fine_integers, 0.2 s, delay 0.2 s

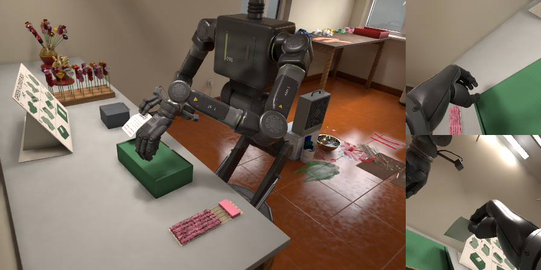R 434 -139 935, 95 -8 -31, 30 -3 95, 0, tips 15 42 124, 21 54 125, 4 55 125, -12 53 121, -28 51 109. L 556 71 911, 2 0 -100, -100 5 -2, 16, tips 15 -32 125, 21 -62 125, 4 -63 126, -12 -63 121, -27 -65 109. Base. Camera 983 744 1439, -61 -62 -50, -73 68 6
43449,-13877,93530,14843,13596,9928,0,1518,4216,12369,2081,5418,12531,400,5536,12490,-1243,5304,12119,-2789,5110,10895,55598,7119,91147,-21546,22664,-195,1567,1494,-3169,12465,2144,-6210,12520,398,-6262,12557,-1247,-6276,12141,-2708,-6546,10924,0,0,0

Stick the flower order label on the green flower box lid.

47058,-4291,93057,14658,13867,10130,59,1527,4528,12266,2048,5242,12471,412,5413,12498,-1211,5282,12155,-2784,5105,10895,55620,7150,91116,-21544,22666,-200,1598,1505,-3135,12473,2148,-6228,12525,401,-6229,12558,-1249,-6271,12144,-2719,-6616,10923,1,-7,-1
